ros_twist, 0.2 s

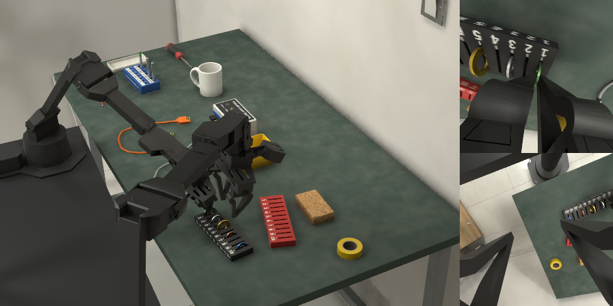R 364 -212 265, -10 0 -99, 2 100 -1, 66. L 405 67 42, 34 5 -94, -15 99 0, 2. Camera -90 -1452 1292, 29 78 -56, 93 -37 -4

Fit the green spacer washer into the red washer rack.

right_twist: {linear: {x: 0.000, y: 0.000, z: 0.000}, angular: {x: 0.00, y: 0.00, z: 0.00}}
right_gripper: {position: 0.066}
left_twist: {linear: {x: 0.000, y: 0.002, z: 0.000}, angular: {x: 0.00, y: 0.00, z: 0.00}}
left_gripper: {position: 0.000}
